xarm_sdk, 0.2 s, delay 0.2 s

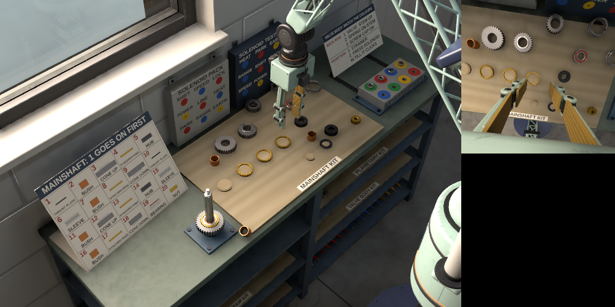R 711 20 129, 0 2 -100, 0 -100 -2, 64. Camera -238 1136 1531, 50 -45 -74, -68 -73 -2
arm.set_servo_cartesian([711.3, 20.1, 129.2, -179.1, 0.2, 0.0])
arm.set_gripper_position(307)

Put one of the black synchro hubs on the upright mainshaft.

arm.set_servo_cartesian([732.0, -64.6, 91.2, -180.0, -0.1, 0.0])
